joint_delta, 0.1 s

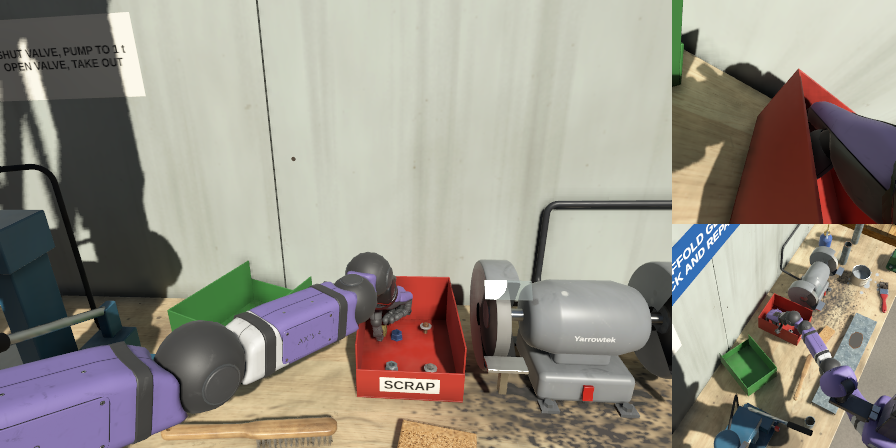R joints 38 68 23 -23 -50 2, 684 -419 20, 8 -1 -100, 95 -29 8, 17, tips 15 22 122, 15 72 123, 7 36 87, -8 31 78, -18 32 70. Torso joints 205. Camera -97 -435 570, 92 12 -37, 12 -99 -5

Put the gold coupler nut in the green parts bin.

R501495511496495504488t500511500i500493500m500500500r500500499l500500500
